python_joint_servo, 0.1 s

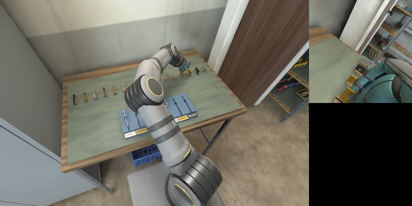R joints 154 -57 117 80 18 40 74, 590 -223 71, 26 -6 -96, 0 -100 7, 0, tips 13 35 104, 20 45 105, 5 44 106. Torso joints 508. Base. Camera 11 134 623, 58 -20 -79, -32 -95 0
arm.servo_j([2.694, -1.000, 2.041, 1.391, 0.306, 0.703, 1.286])
arm.gripper.move(0.000)
arm.move_thumb(0.013, 0.035, 0.104)
arm.move_index(0.020, 0.045, 0.105)
arm.move_middle(0.005, 0.044, 0.106)
torso.move(0.508)
base.move(0.000, 0.000, 0.000)

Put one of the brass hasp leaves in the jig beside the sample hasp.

arm.servo_j([2.448, -0.918, 1.932, 1.590, 0.267, 0.713, 1.343])
arm.move_thumb(0.014, 0.046, 0.100)
arm.move_index(0.019, 0.040, 0.103)
arm.move_middle(0.004, 0.038, 0.103)
